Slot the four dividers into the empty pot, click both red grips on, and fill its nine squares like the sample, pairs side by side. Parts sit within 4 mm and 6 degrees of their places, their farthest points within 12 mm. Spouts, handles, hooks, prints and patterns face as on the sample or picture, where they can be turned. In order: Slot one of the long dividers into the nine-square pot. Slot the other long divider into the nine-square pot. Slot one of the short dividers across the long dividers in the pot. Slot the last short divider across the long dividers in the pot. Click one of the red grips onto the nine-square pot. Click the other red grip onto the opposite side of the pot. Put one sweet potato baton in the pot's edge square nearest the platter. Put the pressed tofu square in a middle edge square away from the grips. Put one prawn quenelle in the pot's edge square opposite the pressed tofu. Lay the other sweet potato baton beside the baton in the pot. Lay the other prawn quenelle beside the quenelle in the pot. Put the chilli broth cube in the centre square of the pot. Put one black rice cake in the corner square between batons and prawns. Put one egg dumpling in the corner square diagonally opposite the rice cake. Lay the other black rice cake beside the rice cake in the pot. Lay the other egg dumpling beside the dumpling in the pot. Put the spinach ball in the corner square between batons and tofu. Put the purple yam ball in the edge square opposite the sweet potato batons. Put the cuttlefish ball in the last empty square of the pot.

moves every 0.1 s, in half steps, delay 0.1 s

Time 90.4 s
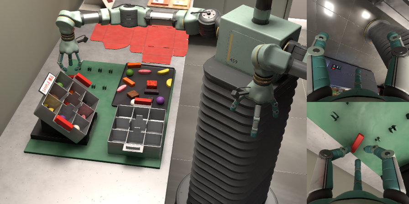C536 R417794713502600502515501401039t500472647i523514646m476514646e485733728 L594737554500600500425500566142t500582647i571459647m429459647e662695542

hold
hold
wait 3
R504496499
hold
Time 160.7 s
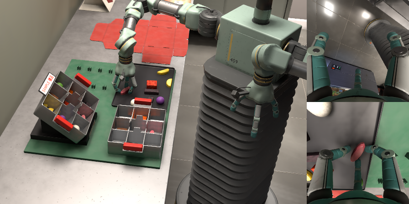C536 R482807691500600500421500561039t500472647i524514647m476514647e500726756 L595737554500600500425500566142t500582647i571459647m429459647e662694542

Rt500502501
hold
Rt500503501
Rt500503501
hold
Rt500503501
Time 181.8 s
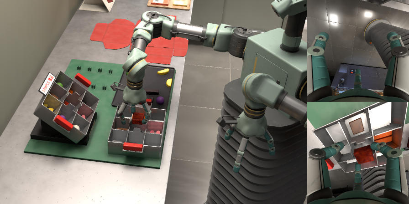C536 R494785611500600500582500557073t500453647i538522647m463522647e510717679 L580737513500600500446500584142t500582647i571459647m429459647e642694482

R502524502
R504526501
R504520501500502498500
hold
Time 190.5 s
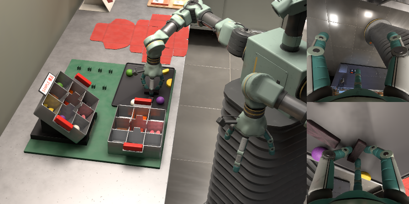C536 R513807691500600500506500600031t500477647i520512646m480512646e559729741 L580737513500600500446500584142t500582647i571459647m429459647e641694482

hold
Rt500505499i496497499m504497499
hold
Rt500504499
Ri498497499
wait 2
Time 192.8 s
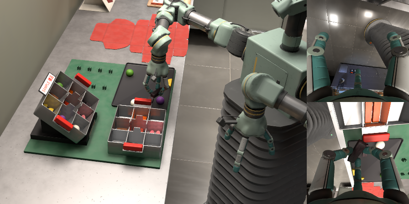C536 R517780650500600501418499557028t500478646i519511646m481511646e528717717 L580737513500600500446500584142t500582647i571459647m429459647e642694482

R514498395498424500500
R512522413498438500500
R511538439498456500500
R507540465500474500500
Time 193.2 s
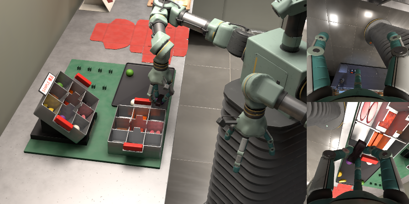C536 R519781634500600500402500520028t500478646i519511646m481511646e519713702 L580737513500600500446500584142t500582647i571459647m429459647e642694482

R503532484
hold
R502508498498498500500
hold
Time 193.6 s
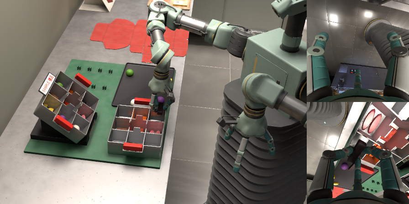C536 R519786631500600501401500512028t500478646i519511646m481511646e517715700 L580737513500600500446500584142t500582647i571459647m429459647e642694482

hold
R502498500
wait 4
R502498502
hold
hold
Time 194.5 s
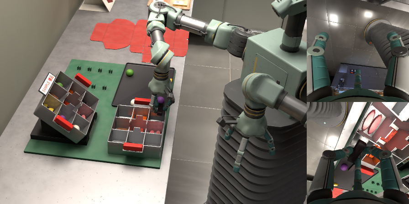C536 R519786630500600500401500512028t500478646i519511646m481511646e518715700 L580737513500600500446500584142t500582647i571459647m429459647e642694482

hold
R504508503
R504520503
R504528503
R504530503
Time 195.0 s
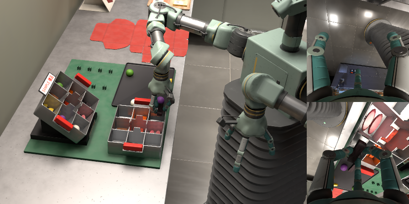C536 R519788631500600500401500512028t500478646i519511646m481511646e518717700 L580737513500600500446500584142t500582647i571459647m429459647e642694482

R504520501
R504512501
hold
hold
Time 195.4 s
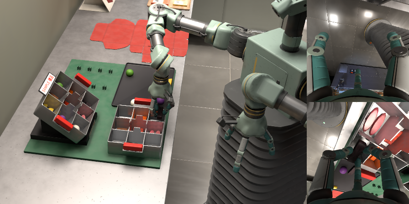C536 R519792631500600500401500512028t500478646i519511646m481511646e517718700 L580737513500600500446500584142t500582647i571459647m429459647e642694482

hold
Rt500502499i499498499m501498499
Rt500501500i500499500m500499500
Rt500499500i501500500m499500500
Rt500498500i502501500m498501500
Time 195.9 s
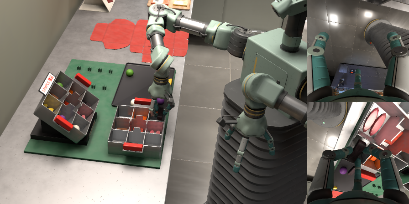C536 R519792631500600500401500512029t500477647i519511646m481511646e517718700 L580737513500600500446500584142t500582647i571459647m429459647e642694482

Rt500497500i503502500m497502500
Rt500496500i504502500m496503500
Rt500496499i504502500m496502500
Rt500497499m497502500
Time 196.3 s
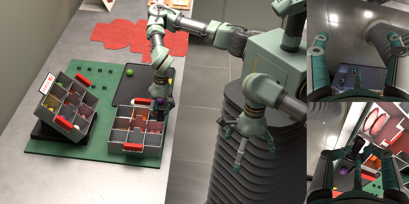C536 R519792631500600500401500512036t500473647i522513646m477513646e517718700 L580737513500600500446500584142t500582647i571459647m429459647e642694482

Rt500498500
Ri501501500
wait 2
R502496500
R502488500
R502476502
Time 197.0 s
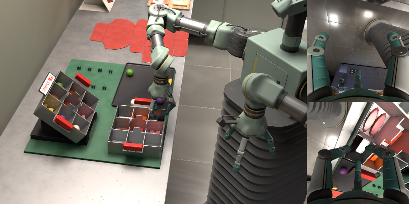C536 R519792631500600500401500512042t500470647i525515646m475515646e517718700 L580737513500600500446500584142t500582647i571459647m429459647e642694482

R499460514
R499452524
R497458532
R498472530
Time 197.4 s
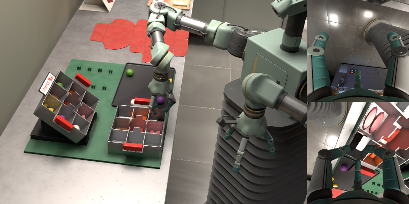C536 R519786633500600500401500512042t500470647i525515646m475515646e519716703 L580737513500600500446500584142t500582647i571459647m429459647e642694482

R497486522
R500494512
hold
R502498502
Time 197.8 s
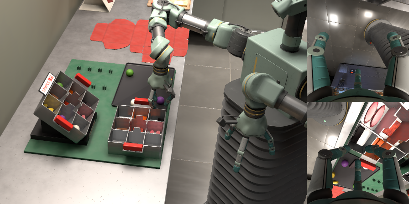C536 R518784636500600500401500511042t500470647i525515646m475515646e521715706 L580737513500600500446500584142t500582647i571459647m429459647e642694482

hold
hold
R503486505
R503472513500504500500
R506462540500510500500
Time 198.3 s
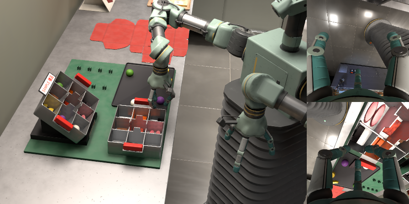C536 R518784637500600500401500512042t500470647i525515646m475515646e522715707 L580737513500600500446500584142t500582647i571459647m429459647e642694482

R509458573500520500500
R515470615500530500500
R517484644500538500500
R519500661500544500500
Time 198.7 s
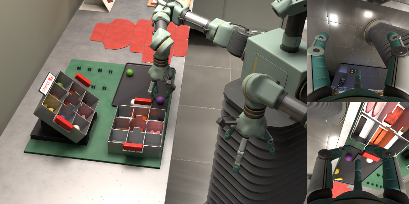C536 R519778648500600500403500522042t500470647i525515646m475515646e532717721 L580737513500600500446500584142t500582647i571459647m429459647e642694482

R520508668502546500500
R520514668502546500500
R520516668502546500500
R520516668502546500500e651560568
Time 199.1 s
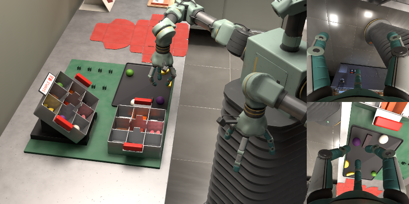C536 R521780674500600499411500545042t500470647i525515646m475515646e556728739 L580737513500600500446500584142t500582647i571459647m429459647e642694482

R520516670502546500500e650548556
R520516670502546500500e640538542
R520518670502546500500e630522531
R520522670502546500500e612516519
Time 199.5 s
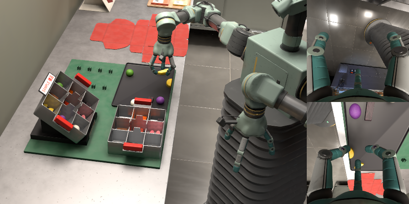C536 R524783701500600499425500566042t500470647i525515646m475515646e579735747 L580737513500600500446500584142t500582647i571459647m429459647e641694482

R521528666502544500500e600512513
R518538649502540500500e578516506
R515548624502532500500e557520502
R513550584502522500500e535516499
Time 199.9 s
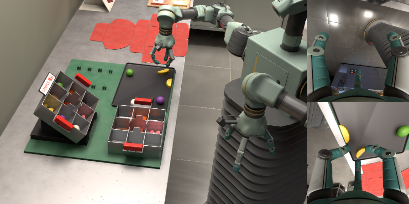C536 R526788726500600499442500582042t500470647i525515646m475515646e593738749 L580737513500600500446500584142t500582647i571459647m429459647e641694482

R508542549e518508500
R506528522502506500500e508502500
Re502496500
hold
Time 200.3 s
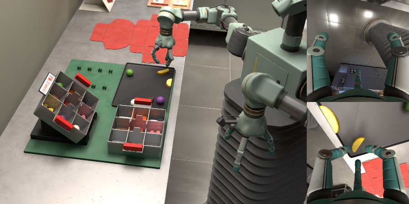C536 R527795734500600500448500586042t500470647i525515646m475515646e596739749 L580737513500600500446500584142t500582647i571459647m429459647e641694482

R502500500
hold
R502498500
hold
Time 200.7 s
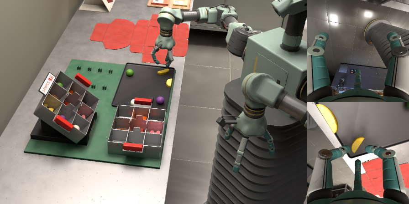C536 R527795735500600500449500586042t500470647i525515646m475515646e596738749 L580737513500600500446500584142t500582647i571459647m429459647e641694482

hold
hold
hold
R503496496
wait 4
R504508501
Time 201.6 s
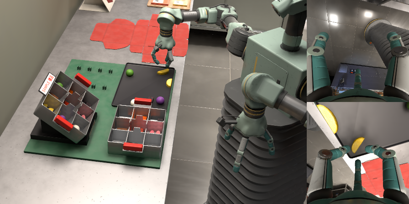C536 R527795734500600500449500586042t500470647i525515646m475515646e596738749 L580737513500600500446500584142t500582647i571459647m429459647e641694482

R504520501
R504540501498502500500
R504554499
R502554498
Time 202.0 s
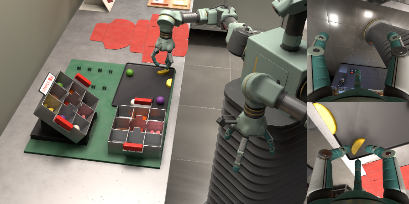C536 R527799734500600500449500586042t500470647i525515646m475515646e596739749 L580737513500600500446500584142t500582647i571459647m429459647e641694482

R502544498
hold
hold
R504502501
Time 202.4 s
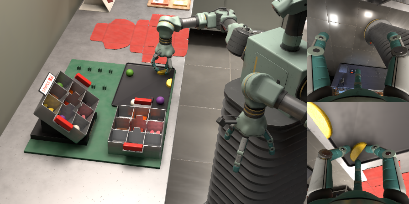C536 R527806734500600499449501586042t500470647i525515646m475515646e596743748 L580737513500600500446500584142t500582647i571459647m429459647e641694482

hold
hold
hold
Rt500504500i497498500m503498500
Rt500505500
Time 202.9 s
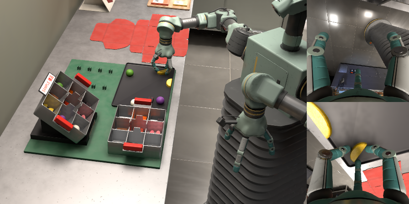C536 R527806734500600499449501586041t500471647i524514646m475514646e596743748 L580737513500600500446500584142t500582647i571459647m429459647e641694482

Rt500505500i497498500m503498500
Rt500504500i497498500m503498500
Rt500501500i499499500m501499500
Rt500503499i497498499m504498499
hold
Rt500505498i496497498m504497498
Rm503497499
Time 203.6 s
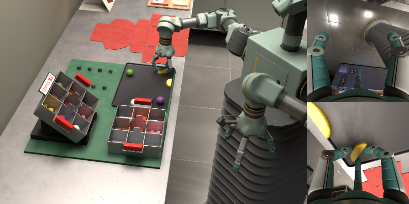C536 R527806734500600499449501586034t500475647i522513646m479513646e596743748 L580737513500600500446500584142t500582647i571459647m429459647e641694482

hold
hold
hold
R502494498
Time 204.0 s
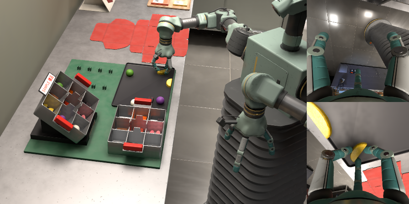C536 R527806734500600499449501586032t500476646i521512646m480512646e596743748 L580737513500600500446500584142t500582647i571459647m429459647e641694482

R502484498e500502500
R502470498
R500444492500502500500
R496422479502510500500
R486418442502524500500e461476502
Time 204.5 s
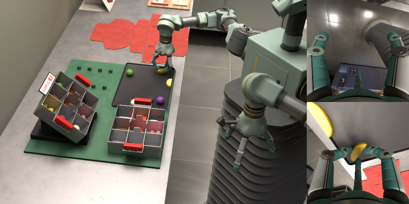C536 R527801734500600499450501587032t500476646i521512646m480512646e596740749 L580737513500600500446500584142t500582647i571459647m429459647e641694482

R475428405504542501500e433490496
R463446372506556501500e402504488
R456460356506564499500e381504481
R456468348506568501500e367498472
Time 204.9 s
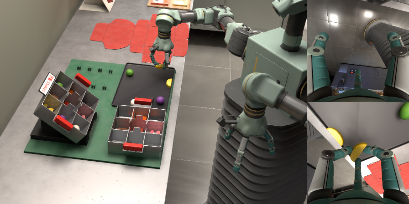C536 R523791720500600502470498595032t500476646i521512646m480512646e584739748 L580737513500600500446500584142t500582647i571459647m429459647e641694482

R455472345506570501500e353486461
R457472346507572504500i500497500m500497499e348460454
R457472346507572504500e342430443
R457472346507572506500e343406428
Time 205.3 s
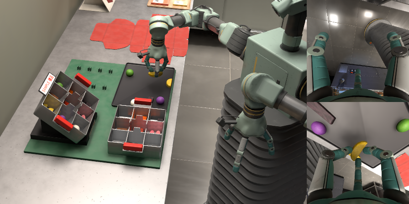C536 R515787696501600506506494600030t500476646i519512645m481512646e560735741 L580737513500600500446500584142t500582647i571459647m429459647e641694482

R457474344505572505500i498499499e345396410
R457476344505572505500
R457476344505572507500
R457476342505572507500
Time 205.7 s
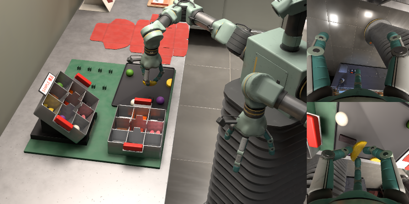C536 R508784672501600510543491590029t500476646i519512645m480511646e537719726 L580737513500600500446500584142t500582647i571459647m429459647e641694482

R455476342505572507500
R456476340505572507500i500497500
R455476342506572509500
R457476342506572509500
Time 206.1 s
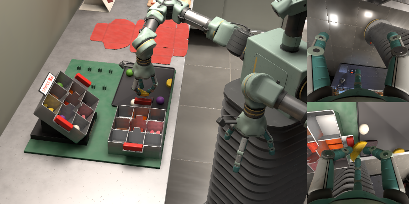C536 R500780647501599513574490567029t500476646i519512645m480511646e520709703 L580737513500600500446500584142t500582647i571459647m429459647e642694482

R457476342506572511500
R457478342506570511500
R457480344506570511500
R459488346506568511500
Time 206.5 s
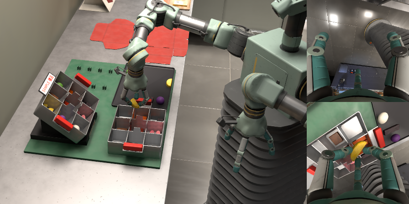C536 R493777623502599516594493534029t500476646i519512646m480511646e511707677 L580737513500600500446500584142t500582647i571459647m429459647e642694482

R459500353506566511500
R467522375506556511500
R473542403504544509500
R484548439503528507500
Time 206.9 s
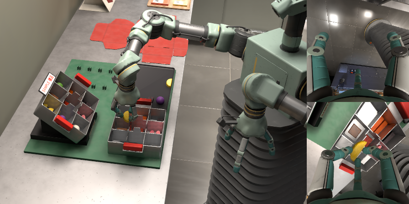C536 R487778600502598520600498500029t500476646i519512646m480511646e509709653 L580737513500600500446500584142t500582647i571459647m429459647e642694482

R492542470
R498528489
R500514498
hold
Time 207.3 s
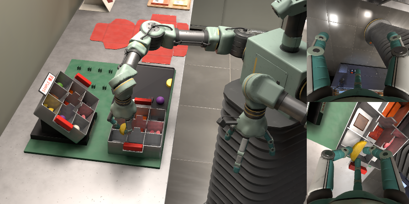C536 R485785594502598520600500491029t500476646i519512646m480511646e509713648 L580737513500600500446500584142t500582647i571459647m429459647e642694482

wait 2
R502498502
hold
R501498504i499497499m500499500
R501500506
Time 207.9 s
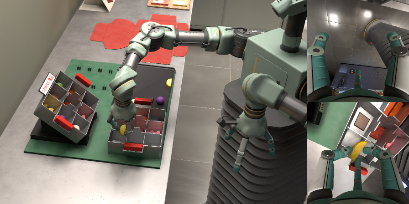C536 R485785594502598520600500491029t500476646i519512646m480511646e509714648 L580737513500600500446500584142t500582647i571459647m429459647e642694482

hold
hold
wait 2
R502504500500502502500
R502510500
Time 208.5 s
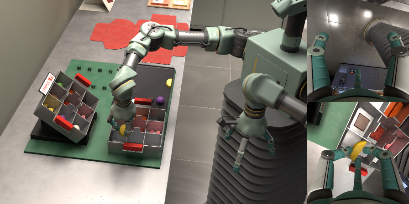C536 R485786595502598520600500491029t500476646i519512645m480511646e509714648 L580737513500600500446500584142t500582647i571459647m429459647e642694482

R502516498498504500500
R502518500
R504514501
hold
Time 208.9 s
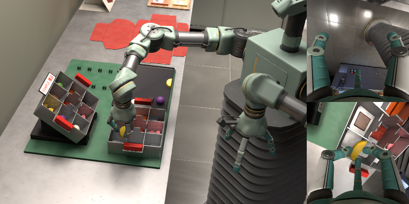C536 R485788594502598519599500489029t500476646i519512645m480511646e508716648 L580737513500600500446500584142t500582647i571459647m429459647e642694482

hold
hold
hold
Rt500501500i500499500m500499500
Rt500500501i499500500m501500500
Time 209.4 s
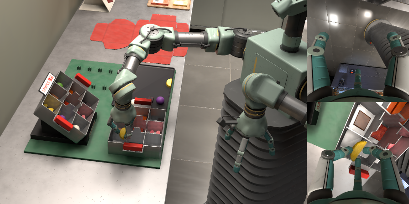C536 R485789594502598519599500489030t500476646i519512646m480511646e508716648 L580737513500600500446500584142t500582647i571459647m429459647e642694482

Rt500498500i501501500m499501500
Rt500497499i503501500m497502500
Rt500496499i504502500m496502500
Rt500496500i505502500m496502500
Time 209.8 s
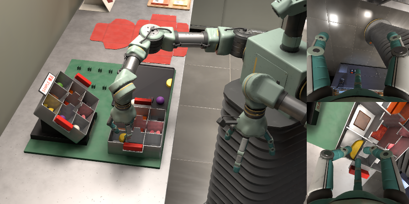C536 R485789594502598519599500489035t500473646i521513646m478513646e508716648 L580737513500600500446500584142t500582647i571459647m429459647e642694482

Ri504502501m497502501
Ri503501501m497501501
Ri502501501
Rt500499500
R502490502i501500500
R502480502i501500500
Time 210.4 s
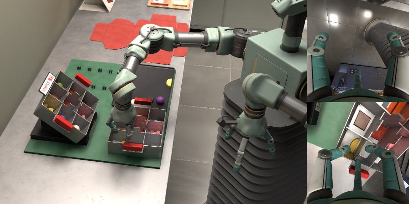C536 R485789594502598519599500489043t500470646i525515647m474515647e508716648 L580737513500600500446500584142t500582647i571459647m429459647e642694482

R501472496491500502500
R503470486477500503500
R504476480469500504500
R504484482469500504500
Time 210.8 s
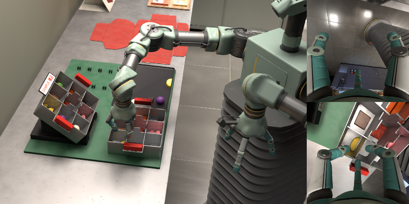C536 R485786593502599516599500489043t500470646i526515647m474515647e508715650 L580737513500600500446500584142t500582647i571459647m429459647e642694482

R502492488477500503500
R501494494485500503500
R501496496
hold
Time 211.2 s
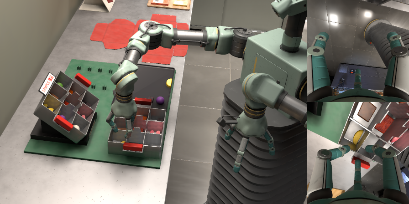C536 R485784590500600501599500489043t500470646i526515647m474515647e508717657 L580737513500600500446500584142t500582647i571459647m429459647e642694482

hold
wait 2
Rt500504501i500500501m500500501
Rt500519502i496499504m503498504
Rt500539498i492498507m507496507
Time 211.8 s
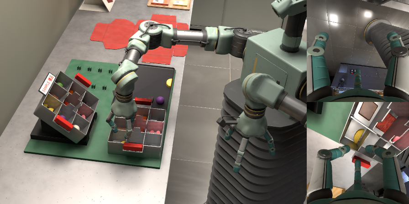C536 R485784590499600500599501489042t500472647i526515647m474515647e508717657 L580737513500600500446500584142t500582647i571459647m429459647e642694482

Rt500553486i489498507m509494507
Rt500543483i489498504m509494504
Rt500524487i493498501m506496501
Ri495498500m504497500
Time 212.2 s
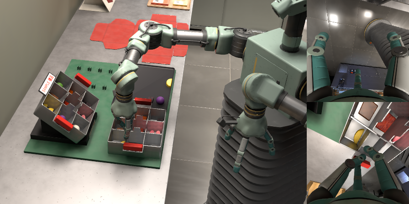C536 R485784590500600500599501489030t500527636i516514655m481510656e508717657 L580737513500600500446500584142t500582647i571459647m429459647e642694482

Rt500505496m502499500
hold
R502496502500496500500
R504494503500488500500
